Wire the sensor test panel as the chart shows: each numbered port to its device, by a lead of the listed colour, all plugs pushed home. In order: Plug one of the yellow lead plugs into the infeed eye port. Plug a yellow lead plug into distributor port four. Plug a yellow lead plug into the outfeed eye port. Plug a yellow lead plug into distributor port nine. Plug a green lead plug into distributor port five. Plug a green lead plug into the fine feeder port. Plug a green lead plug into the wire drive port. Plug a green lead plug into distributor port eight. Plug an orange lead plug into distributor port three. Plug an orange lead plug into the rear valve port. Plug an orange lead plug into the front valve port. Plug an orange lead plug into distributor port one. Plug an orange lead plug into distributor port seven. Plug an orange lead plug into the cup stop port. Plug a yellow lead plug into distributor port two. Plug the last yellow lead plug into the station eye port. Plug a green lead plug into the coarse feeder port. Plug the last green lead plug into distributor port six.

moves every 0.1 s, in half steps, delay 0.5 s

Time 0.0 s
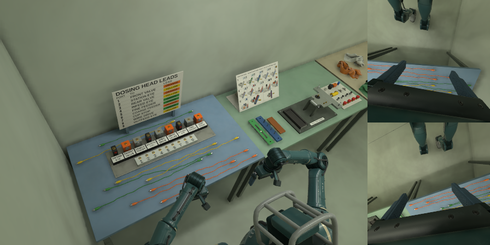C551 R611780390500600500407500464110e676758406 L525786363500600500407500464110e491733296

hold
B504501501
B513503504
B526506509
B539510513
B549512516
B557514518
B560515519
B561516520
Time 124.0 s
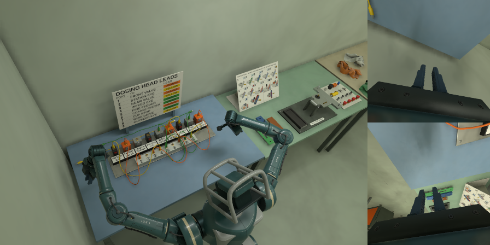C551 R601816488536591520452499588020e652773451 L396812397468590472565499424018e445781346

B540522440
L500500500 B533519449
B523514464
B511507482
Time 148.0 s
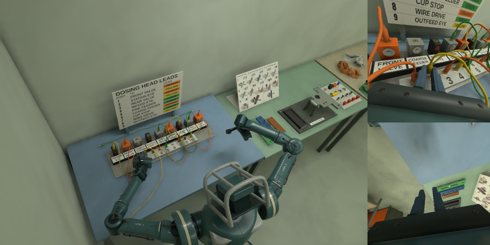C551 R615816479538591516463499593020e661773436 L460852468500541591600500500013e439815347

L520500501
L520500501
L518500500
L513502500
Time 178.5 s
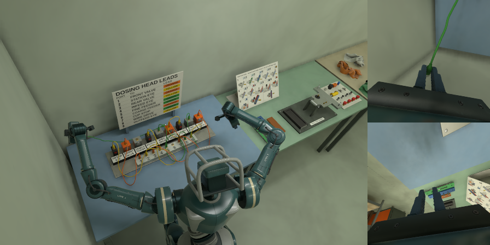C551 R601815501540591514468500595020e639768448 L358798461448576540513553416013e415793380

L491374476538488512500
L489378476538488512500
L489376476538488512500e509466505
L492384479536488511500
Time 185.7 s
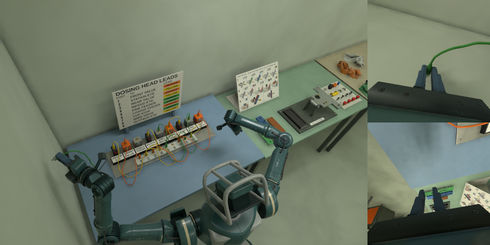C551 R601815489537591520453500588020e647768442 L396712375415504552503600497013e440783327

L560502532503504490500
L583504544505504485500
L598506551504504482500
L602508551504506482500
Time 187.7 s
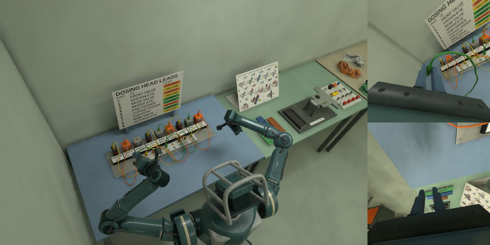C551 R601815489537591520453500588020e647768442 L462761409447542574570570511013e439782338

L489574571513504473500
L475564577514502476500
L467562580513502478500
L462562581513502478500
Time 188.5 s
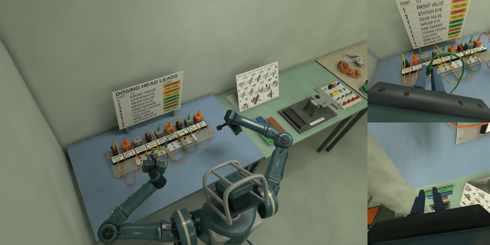C551 R601815489537591520453500588020e647768442 L472800433475545586595530512013e436798334

L462556575511500487500
L466554568507500490500
L469550563505500494500
L470548559504500497500
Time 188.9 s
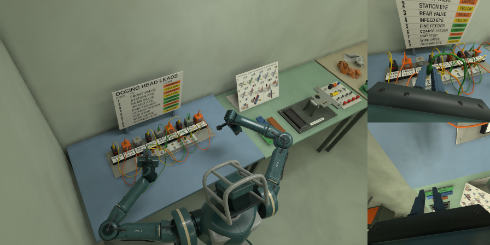C551 R601815489537591520453500588020e647768442 L465814450483540590598513513013e436804336

L470544555503500499500
L474540547503500499500
L481528533
L489516521
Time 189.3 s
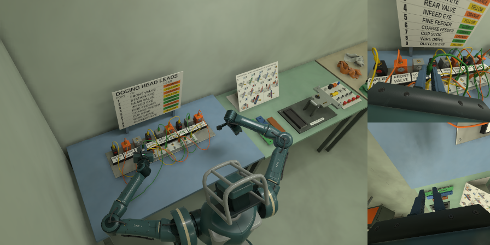C551 R601815489537591520453500588020e647768442 L459827465487536593599502513013e437809344

L495506511500498500500
hold
L497500501
hold
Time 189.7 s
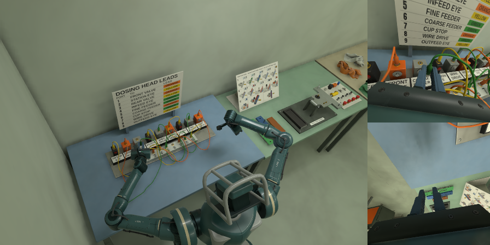C551 R601815489537591520453500588020e647768442 L454836476489535593599500512013e438814352

hold
hold
hold
hold
hold
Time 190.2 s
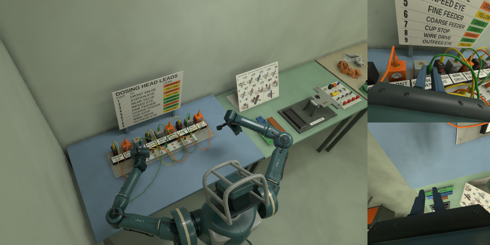C551 R601815489537591520453500588020e647768442 L452838478488534593599500513013e439816354

hold
L499500502
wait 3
L494500513e501490512
L486502529
L477502547
L470506555500500500495
L473504549
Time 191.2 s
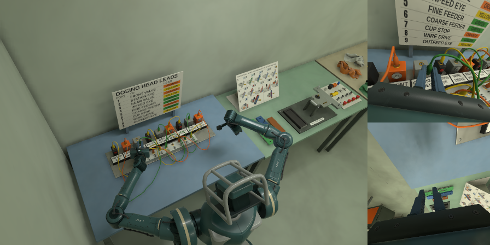C551 R601815489537591520453500588020e647768442 L452838478488534593599500513013e439816354

L481508533
L489508517
L496512507
L499516502
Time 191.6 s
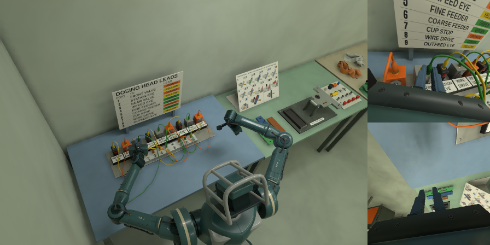C551 R601815489537591520453500588020e647768442 L449838485488534593599500513013e440815359

L500520500
L500524500
L499530502500500500500
L499532502
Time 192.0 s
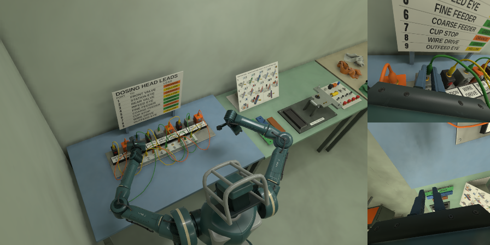C551 R601815489537591520453500588020e647768442 L445840491488535593599500513013e442815366

L499534502
hold
L499526502
hold
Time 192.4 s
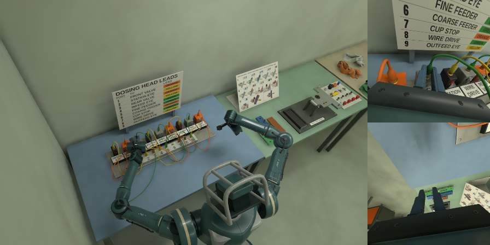C551 R601815488537591520453500588020e647768442 L445842491488533593599500513013e443817366

hold
hold
L499518502
L499510502
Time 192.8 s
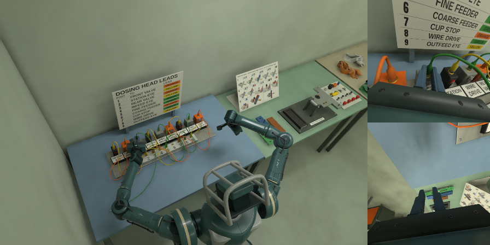C551 R602815488537591520453500588020e647768442 L445844491488533594599500512013e443818366

L499502502
L499496502e498488499
L499494502
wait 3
L500494500503500499515
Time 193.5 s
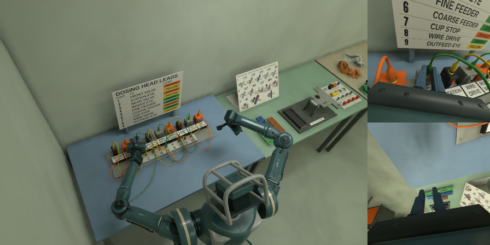C551 R601815489537591520453500588020e647768442 L445844491488534593599500513013e443817366

L500496500503500499507
hold
L500508500
hold
hold
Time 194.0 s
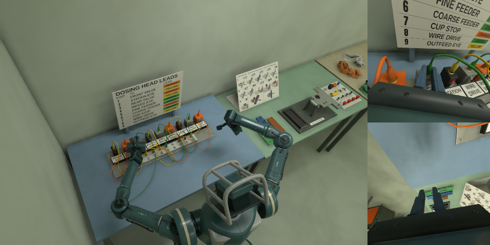C551 R601815489537591520453500588020e647768442 L445844491488535593599500513013e442816366

hold
L499502497
L501498489
L502492479
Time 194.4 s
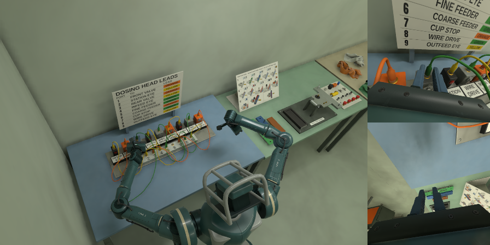C551 R601815489537591520453500588020e647768442 L445843491488534593599500513020e442816366

L504482460
L503472445
L499454435501500503500
L494444432499502502500
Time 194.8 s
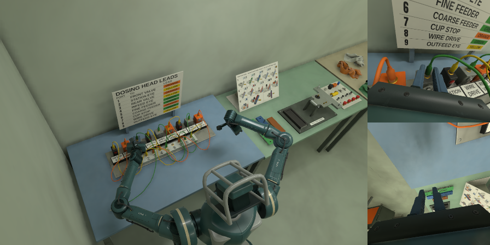C551 R601815489537591520453500588020e647768442 L445843491488534593599500512020e442816366

L488448429490506506500
L484460425479512510503
L481482417467518517500
L479504411457524523495
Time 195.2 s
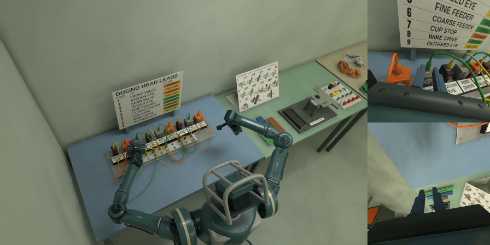C551 R601815489537591520453500588020e647768442 L446840484488534593599500513020e440815358

L479518407450528524500
L480520405447532525500
L480520405447532525500
L479522407446532527500
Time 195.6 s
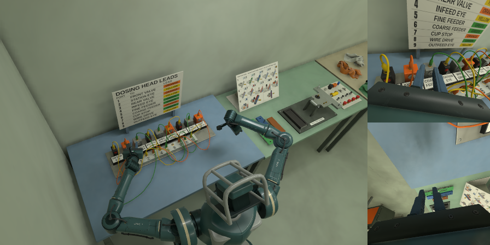C551 R601815489537591520453500588020e647768442 L444829468490540591600505509023e436807344

L478522406446530527500
L478522406446530527500e503486495
L478522406446530527500
L478520406446530527500
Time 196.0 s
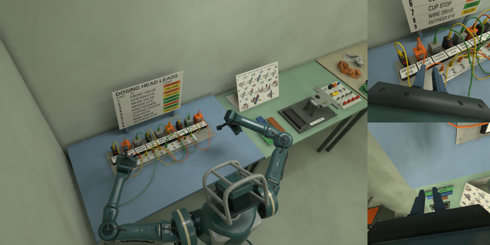C551 R601815489537591520453500588020e647768442 L439831449497568574597521485018e436802333

L477522403446530527500
L476522405446530527500
L477526408450528524500
L478530411455524522500
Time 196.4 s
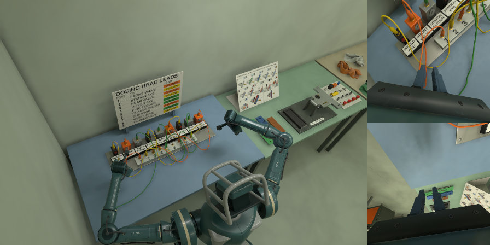C551 R601815489537591520453500588020e647768442 L435836429495590544585527455018e437800330

L480536414463520520500
L481542421470516516500
L484546429477512511500
L485542441482510509500
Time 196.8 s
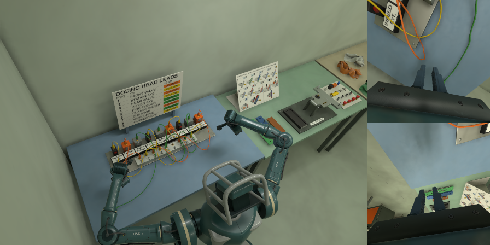C551 R601815489537591520453500588020e647768442 L430840408482598510568520429018e437799329

L490532457488506505500
L496522473492504503500
L497514487
hold
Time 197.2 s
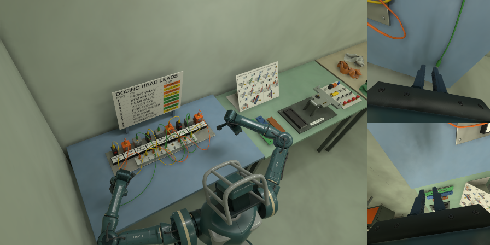C551 R601815489537591520453500588020e647768442 L425847390468594487553507416018e438802322

L500502500
hold
hold
hold
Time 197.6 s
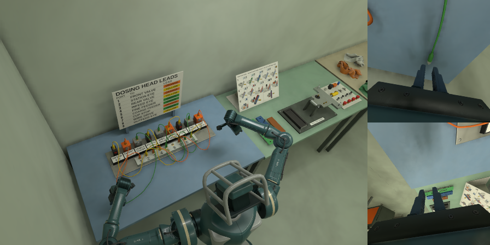C551 R601815489537591520453500588020e647768442 L423854380463591480548500413018e439803316

L501510503
L500522504500498500500
L500532504
L501536503
L502532501
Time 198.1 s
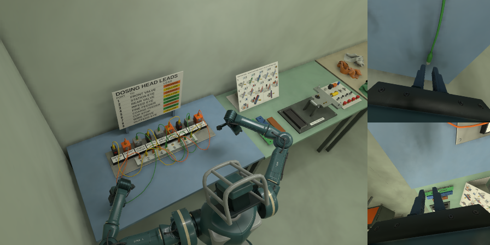C551 R601815489537591520453500588020e647768442 L423855380463591480548500412018e439804316

L499524502
L499516502
L500510500
L500510500
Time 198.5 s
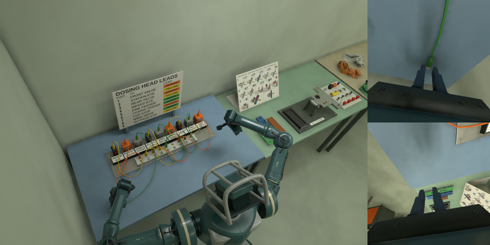C551 R601815489537591520453500588020e647768442 L423860381463591479549500413018e439804317

hold
hold
L500508500500500500493
L500506500
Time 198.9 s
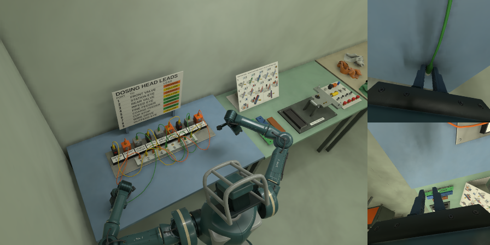C551 R601815489537591520453500588020e647768442 L423864381463591479549500413018e439804318

L500504500
hold
L498502504
L498502504503500499497
hold
L499500502500500500500
